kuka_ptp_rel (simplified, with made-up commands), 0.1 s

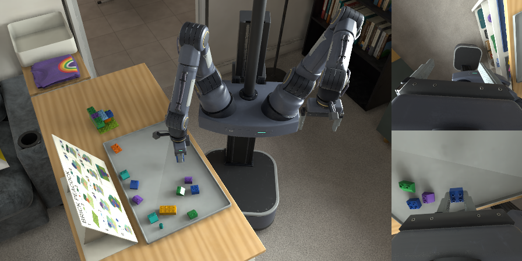R joints -28 26 -49 121 2 34 58, 363 -293 61, 0 0 -100, -97 -24 -1, 30. L joints -13 5 1 94 -19 87 17, 387 220 309, 0 0 -100, 0 -100 0, 110. Torso joints 543. Base. Camera 1352 -136 1348, -66 -6 -75, -7 100 -1

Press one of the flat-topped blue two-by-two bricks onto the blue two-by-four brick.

R: PTP_REL {A1 0.91, A2 -2.98, A3 -1.91, A4 0.76, A5 -2.61, A6 0.63, A7 -2.53}
R: GRIP(0.1)
